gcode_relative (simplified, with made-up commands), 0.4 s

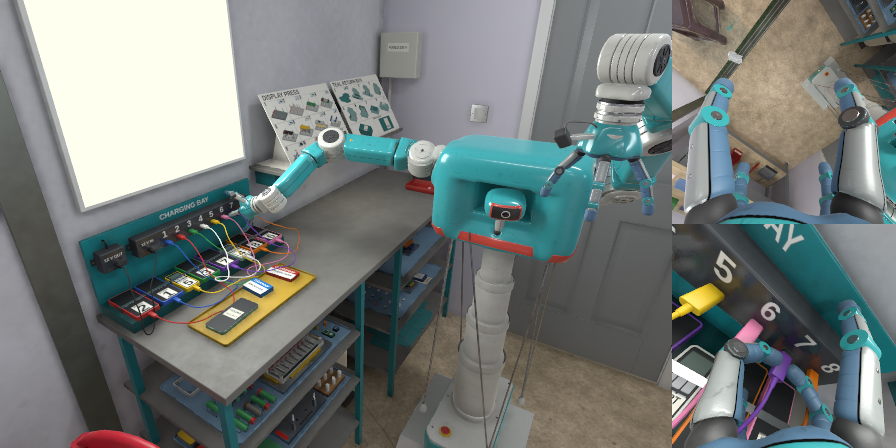R 365 -847 160, -1 -91 -42, -100 1 -1, 10, tips 0 -11 112, 76 0 122, 0 12 112, -75 0 122. L 538 219 488, 0 -1 -100, 0 -100 1, 126, tips 0 73 123, 73 0 123, 0 -73 123, -73 0 123. Base. Camera 1292 213 741, -75 -50 -42, -55 83 -2

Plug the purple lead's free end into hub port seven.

T1 G91 G1 X-0.3 Y-8.2 Z-0.2 A0.0 B0.0 C0.0 S0.0
